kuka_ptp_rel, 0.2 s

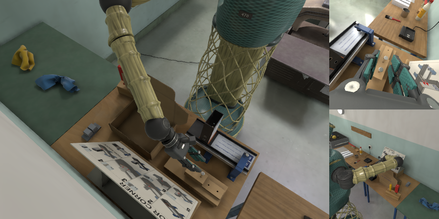R joints 93 24 62 82 -35 -36 -71, 816 98 188, -6 70 -71, 100 8 -1, 34. Torso joints 827. Base. Camera 1102 125 988, -46 -27 -84, -51 86 0

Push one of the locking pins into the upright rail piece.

PTP_REL {A1 -0.06, A2 -0.09, A3 -0.04, A4 -0.03, A5 -0.04, A6 0.10, A7 0.01}
